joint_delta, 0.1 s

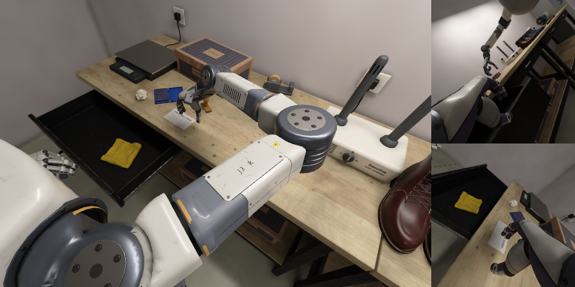R joints 95 34 -103 89 111 -46 -28, 573 -46 994, 0 0 -100, 25 97 0, 67, tips 15 6 125, 21 88 126, 4 88 125, -9 33 67, -20 35 61. L joints -58 12 38 134 112 -66 -95, 222 251 903, 45 -41 -79, -43 68 -59, 34, tips 15 -22 124, 24 -71 125, 7 -71 125, -10 -40 67, -21 -39 60. Torso joints 723. Base. Camera 82 -338 1510, 60 22 -77, 38 -92 3

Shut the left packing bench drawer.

R500499500499500499500501t500499500r500500499l501500500 L488415477423553486388499t500500500i500500500r500500500l500500500 B500500500
